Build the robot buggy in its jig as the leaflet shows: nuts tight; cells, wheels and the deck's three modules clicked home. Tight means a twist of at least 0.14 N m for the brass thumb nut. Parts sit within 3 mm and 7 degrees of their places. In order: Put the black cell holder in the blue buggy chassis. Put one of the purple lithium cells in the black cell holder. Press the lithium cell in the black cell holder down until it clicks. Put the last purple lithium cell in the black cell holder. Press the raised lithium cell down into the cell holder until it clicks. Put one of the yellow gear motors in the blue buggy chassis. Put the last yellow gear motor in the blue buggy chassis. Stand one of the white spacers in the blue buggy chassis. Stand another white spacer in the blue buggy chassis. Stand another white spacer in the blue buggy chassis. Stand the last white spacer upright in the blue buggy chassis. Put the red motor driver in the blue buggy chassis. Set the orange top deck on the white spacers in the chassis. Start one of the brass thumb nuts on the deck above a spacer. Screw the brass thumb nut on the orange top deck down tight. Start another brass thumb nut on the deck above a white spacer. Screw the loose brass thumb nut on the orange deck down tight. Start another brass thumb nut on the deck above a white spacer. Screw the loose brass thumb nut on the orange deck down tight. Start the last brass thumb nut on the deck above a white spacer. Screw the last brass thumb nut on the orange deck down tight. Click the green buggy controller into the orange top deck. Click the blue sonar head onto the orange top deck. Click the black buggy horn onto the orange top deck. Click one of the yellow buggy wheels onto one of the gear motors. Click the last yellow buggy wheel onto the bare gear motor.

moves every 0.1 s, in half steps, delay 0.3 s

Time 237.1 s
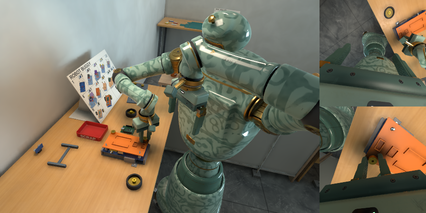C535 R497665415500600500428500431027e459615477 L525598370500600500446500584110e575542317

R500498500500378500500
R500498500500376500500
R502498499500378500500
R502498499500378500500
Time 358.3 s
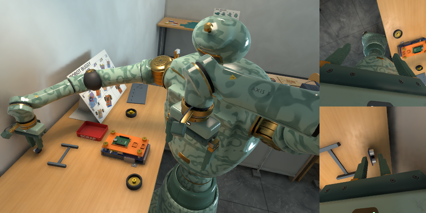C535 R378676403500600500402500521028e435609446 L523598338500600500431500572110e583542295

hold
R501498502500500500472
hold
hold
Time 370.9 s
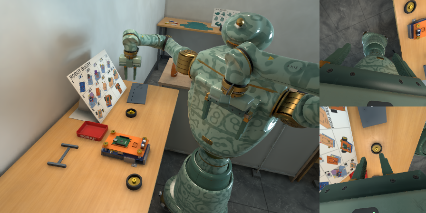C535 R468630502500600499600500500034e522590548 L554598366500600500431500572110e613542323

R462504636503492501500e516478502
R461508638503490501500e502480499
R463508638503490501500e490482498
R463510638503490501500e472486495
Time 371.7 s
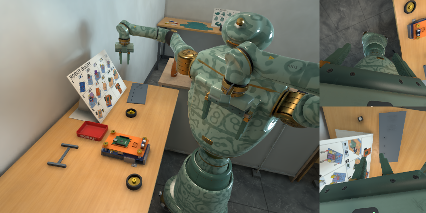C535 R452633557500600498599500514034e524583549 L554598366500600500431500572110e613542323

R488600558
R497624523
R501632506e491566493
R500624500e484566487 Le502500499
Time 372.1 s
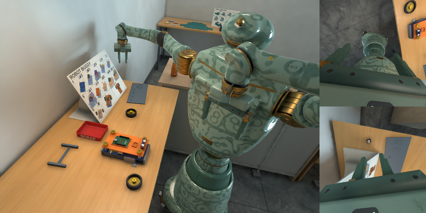C535 R447646576500600498598500518034e513588545 L554598366500600500431500572110e613542323

R500594500
R500558500
R503526501
hold
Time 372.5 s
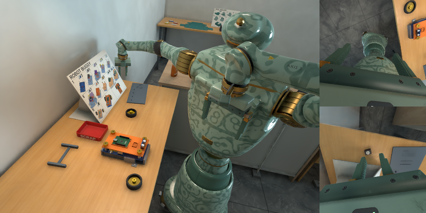C535 R447672577500600500598500518034e510601543 L554598366500600500431500572110e613542323

hold
hold
R505484502500500500494
R510470502499502498500
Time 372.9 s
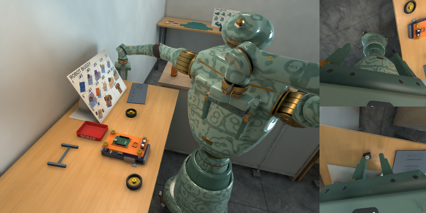C535 R447674577499600500598501518034e509602543 L554598366500600500431500572110e613542324

R513458501493518499500
R514456498484536498500
R514472496474554500500
R509494496470566502500e496516495
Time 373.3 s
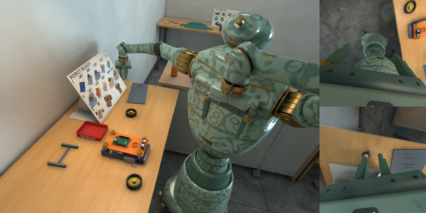C535 R448669577500600498599500514028e511599544 L554598366500600500431500572110e613542324

R504510494468574507500e504534498
R498518494468576512500
R496520495470574515500
R496524500473574518500
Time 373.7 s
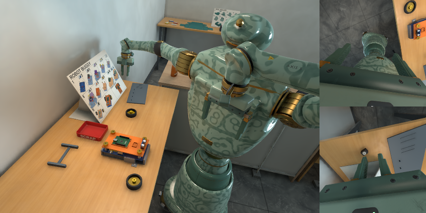C535 R450666576493598480595500469028e511602544 L554598366500600500431500572110e613543324

R488520498475574524500
R489518500479574527500
R491516504484572529500e590584486
R492514506488564527500e577586471
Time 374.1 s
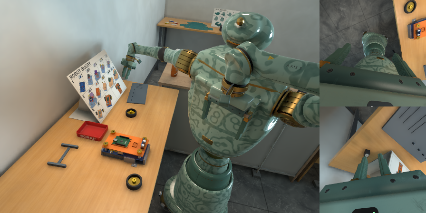C535 R448671576462588471560500420028e522611545 L554598366500600500431500572110e613542323

R493512505492548521500e554564473
R495508504496530515500e533540480
R499502503499516507500
hold
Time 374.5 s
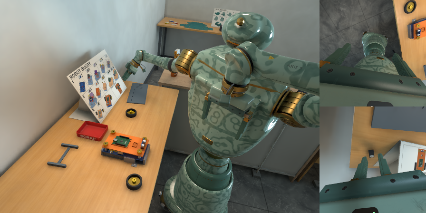C535 R447674577441579484526500404028e537627541 L554598366500600500431500572110e613542324

hold
R500500500
hold
R499502498
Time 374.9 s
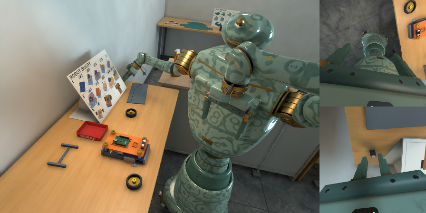C535 R447675577437577488519500402028e539629539 L554598366500600500431500572110e613542324

R497506497
R491512495500502500500
R485516496
R484518498
R486518497
R493510499
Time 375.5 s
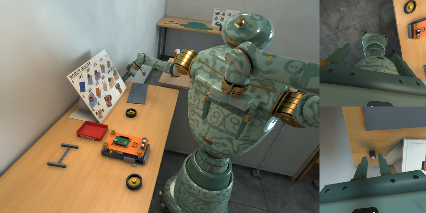C535 R445676576437577488519500402028e537630539 L554598366500600500431500572110e613542324

R497502499
hold
R500500500500500500472
hold
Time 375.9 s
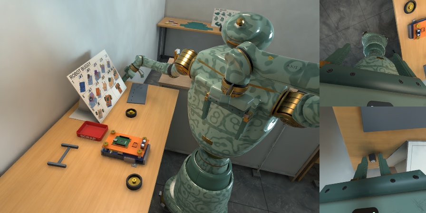C535 R443679576437577488519500402028e535631538 L554598366500600500431500572110e613542324

hold
hold
hold
hold
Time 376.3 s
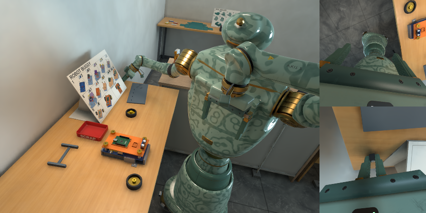C535 R443679576437577488519500402014e535631538 L554598366500600500431500572110e613542324

R500490500
R500480500
R500472500
R500472500
R500482500
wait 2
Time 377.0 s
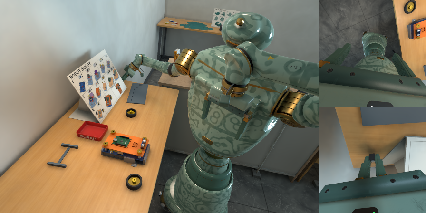C535 R443675576437577488519500402014e536629540 L554598366500600500431500572110e613542324

hold
hold
Re509474516
R500498500e514450527
Re513438529
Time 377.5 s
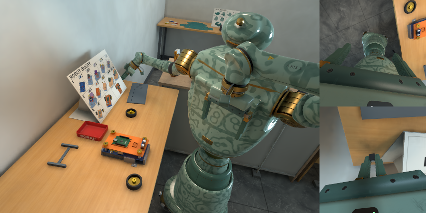C535 R443674576437577488519500402014e536629540 L554598366500600500431500572110e613542324

Re505440526
Re501442522
R501498502e494446518
Re491446515
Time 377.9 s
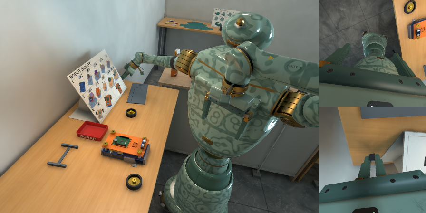C535 R443674576437577488519500402014e538617545 L554598366500600500431500572110e613542324

Re488446514
Re485444511
R499496498e479448507 Le501498502
Re475442507
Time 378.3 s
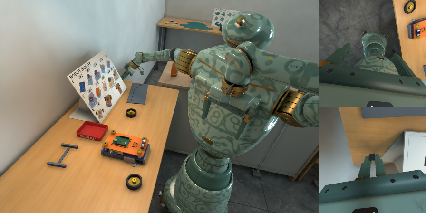C535 R443674576437577488518500402014e536606549 L554598366500600500431500572110e613542323

Re471450504
R500498500499500503500e474462500
Re476470499
hold
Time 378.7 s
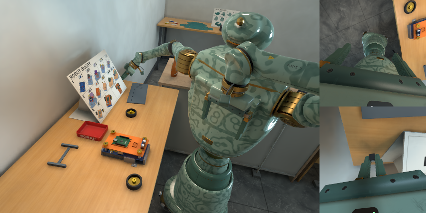C535 R443674576437577488519500402014e532596550 L554598366500600500431500572110e613542324

R500498500500500500500
hold
hold
R517498495500496500500
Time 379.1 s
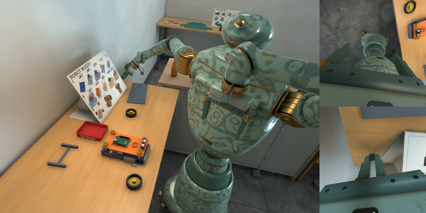C535 R443674576437577488519500402014e529592550 L554598366500600500431500572110e613542324

R538496488500490500500
R575492477500480500500
R603488462498472501500
R618484445498468501500
R616482431498466501500e586454492
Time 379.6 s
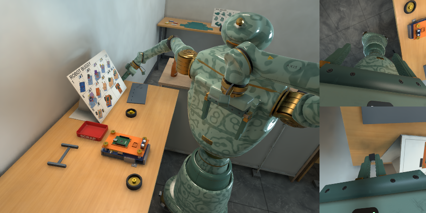C535 R448674574438577485523500403014e536590550 L554598366500600500431500572110e613542324

R607478415499464498500e545418487
R597478402499464498500e506394484
R583478388497464499500e483396481
R566480380498464501500e476416480
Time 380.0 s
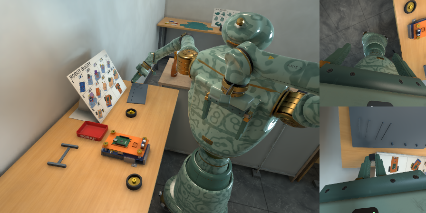C535 R472670562442576472544501410014e553579549 L554598366500600500431500572110e613542324

R543484371498464501500e475440482
R517490367497464499500
R486502367497464499500
R460512376499466498500
